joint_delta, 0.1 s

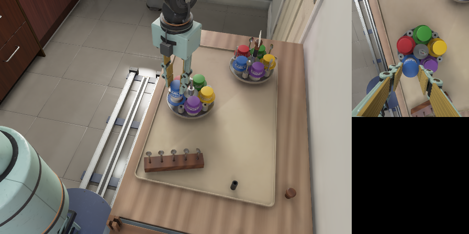R joints 46 31 124 0 25 -26, 455 -440 970, 0 0 -100, -35 -94 0, 44. Torso joints 156. Camera -180 -590 1684, 57 13 -81, 23 -97 0

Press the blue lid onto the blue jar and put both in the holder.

R501506500500495492491
